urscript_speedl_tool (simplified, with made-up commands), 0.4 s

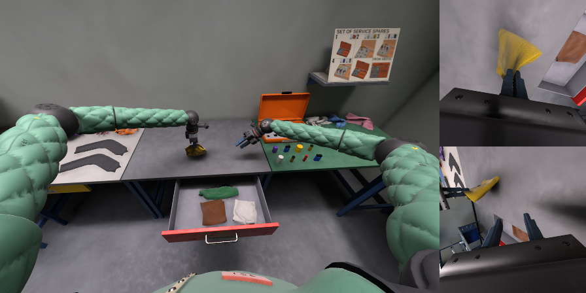R 126 651 671, -71 70 -5, 66 68 32, 46. L -158 655 672, 0 100 0, 15 0 -99, 4. Base. Head -5 44. Camera 1580, 0 70 71, 100 0 0

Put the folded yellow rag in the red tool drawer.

right: speedl(in_tool([0.000, 0.000, 0.000, 0.00, 0.00, 0.00]), a=5)
right: rq_move(149)
left: speedl(in_tool([-0.021, 0.071, -0.087, 0.00, 0.02, -0.40]), a=5)
left: rq_move(241)
set_base([0.000, 0.000, 0.000])
set_head([0.00, 0.00])
